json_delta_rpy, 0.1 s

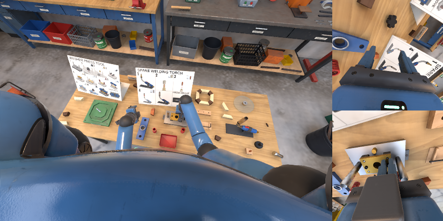R 476 -41 66, 1 0 -100, 3 -100 0, 8. L 422 282 136, 63 12 -77, 71 31 63, 65. Base. Camera 92 11 923, 43 7 -90, 17 -99 0

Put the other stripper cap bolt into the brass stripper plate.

{"right": {"position": {"x": -0.1, "y": 0.4, "z": 0.0}, "rotation": {"roll": 0.0, "pitch": -0.1, "yaw": -2.2}, "grip": 0.00}}
